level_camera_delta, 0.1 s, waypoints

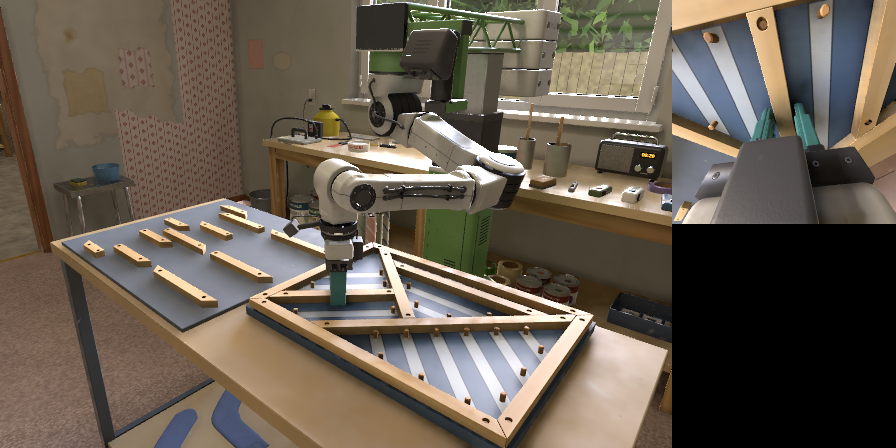R 5 433 782, 0 100 0, 5 0 -100, 31. Base. Camera 468, 0 35 94, 100 0 0

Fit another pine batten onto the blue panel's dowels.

R500479502500500500500 B500501500
